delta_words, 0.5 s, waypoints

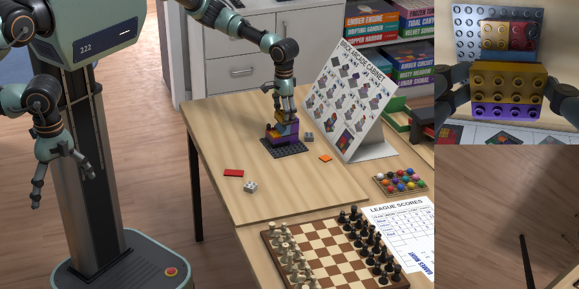R -379 782 1063, 0 100 0, 64 0 77, 126, tips 0 -75 146, 12 74 147, -12 74 147. L 187 982 1702, 0 100 0, -34 0 94, 57, tips 0 38 145, 12 -36 146, -12 -36 146. Base. Camera 1107, -2 54 84, 100 3 0

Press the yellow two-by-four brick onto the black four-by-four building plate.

R right 4 tipaway 0 L up 3 away 1 tipaway 0 close 15t500474494i500520496m500520496 B500500500
